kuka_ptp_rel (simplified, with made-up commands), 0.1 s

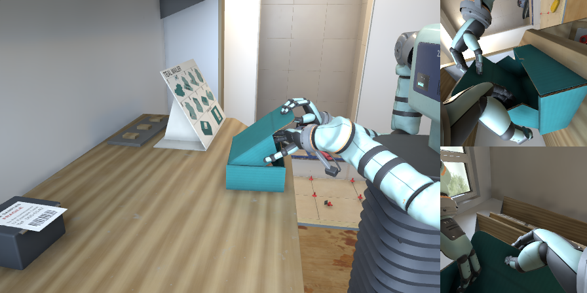R joints -1 -1 -30 116 16 8 -20, 440 4 177, 87 47 -17, 19 0 98, 1, tips 13 37 103, 18 52 105, 4 50 105. L joints 24 42 -35 123 27 -42 -19, 494 98 108, 86 -2 -50, -11 97 -22, 56, tips 12 -5 104, 18 -73 105, 4 -73 105. Torso joints 275. Base. Camera 525 897 416, 10 -93 -35, -99 -11 0

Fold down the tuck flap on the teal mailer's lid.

R: PTP_REL {A1 -0.04, A2 0.02, A3 -0.02, A4 0.05, A5 -0.01, A6 0.01, A7 -0.01}
R: GRIP(0.0)
R: SET_thumb({thumb_x 0.9, thumb_y 5.0, thumb_z -3.2})
R: SET_index({index_x 0.0, index_y -2.7, index_z -1.4})
R: SET_middle({middle_x -0.1, middle_y -2.1, middle_z -0.7})
L: PTP_REL {A1 -0.04, A2 -0.03, A3 0.02, A4 0.06, A5 -0.01, A6 -0.06, A7 -0.01}
